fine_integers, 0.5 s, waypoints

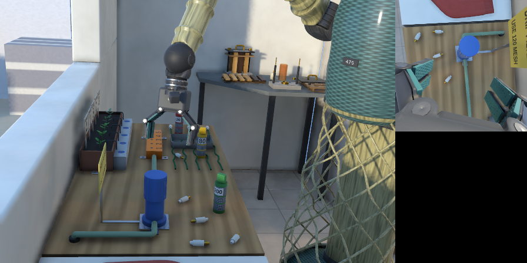R 885 -88 211, 20 15 -97, 59 -81 0, 112. Camera 1538 829 633, -60 -73 -33, -79 62 6
88451,-8846,21065,-28891,-9350,-3698,11192

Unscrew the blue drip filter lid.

95705,-4895,18898,-29841,-9821,-118,11189
